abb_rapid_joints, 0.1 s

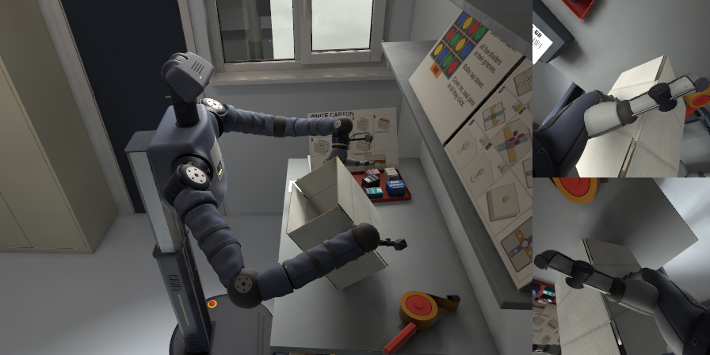R joints 51 54 -41 86 107 -93 124, 529 -228 266, 2 97 -22, -21 -21 -96, 91, tips 122 4 33, 20 106 124, 4 115 123, -13 108 121, -29 103 103. L joints 58 30 -50 86 96 -89 137, 540 29 261, -10 -97 -24, 17 -25 95, 90, tips 122 -4 33, 20 -106 124, 4 -110 124, -13 -107 122, -29 -103 103. Torso joints 829. Base. Camera 353 -1091 1095, -6 82 -57, 100 2 -8
T_ROB_R: MoveAbsJ [50.7,53.6,-41.0,86.5,106.7,-92.6,124.1], vmax, fine, tool0;
T_ROB_R: g_MoveTo 91.5;
T_ROB_R: Set_thumb [122.4,4.0,33.3];
T_ROB_R: Set_index [20.5,105.8,124.1];
T_ROB_R: Set_middle [3.7,115.2,122.7];
T_ROB_R: Set_ring [-12.8,107.6,121.2];
T_ROB_R: Set_little [-29.0,102.9,102.8];
T_ROB_L: MoveAbsJ [58.1,29.8,-50.3,85.7,95.6,-88.6,137.4], vmax, fine, tool0;
T_ROB_L: g_MoveTo 89.7;
T_ROB_L: Set_thumb [122.4,-3.6,32.9];
T_ROB_L: Set_index [20.5,-106.4,123.9];
T_ROB_L: Set_middle [4.3,-110.0,124.3];
T_ROB_L: Set_ring [-12.5,-106.8,121.6];
T_ROB_L: Set_little [-29.0,-102.9,102.8];
Set_torso [828.7];
Set_base [0.0,0.0,0.0];

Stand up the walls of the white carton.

T_ROB_R: MoveAbsJ [55.0,47.6,-44.0,78.1,108.0,-98.6,128.6], vmax, fine, tool0;
T_ROB_R: g_MoveTo 76.6;
T_ROB_R: Set_thumb [122.6,3.8,33.0];
T_ROB_R: Set_index [20.7,99.3,126.0];
T_ROB_R: Set_middle [3.1,109.0,124.7];
T_ROB_R: Set_ring [-12.8,106.7,121.2];
T_ROB_R: Set_little [-27.7,105.2,101.6];
T_ROB_L: MoveAbsJ [60.9,25.5,-50.9,74.4,100.6,-94.8,136.1], vmax, fine, tool0;
T_ROB_L: g_MoveTo 74.7;
T_ROB_L: Set_thumb [122.5,-3.2,33.7];
T_ROB_L: Set_index [20.7,-103.8,124.8];
T_ROB_L: Set_middle [3.8,-104.0,125.8];
T_ROB_L: Set_ring [-12.6,-106.9,121.5];
T_ROB_L: Set_little [-28.1,-104.4,102.2];
Set_base [-0.1,0.0,0.0];
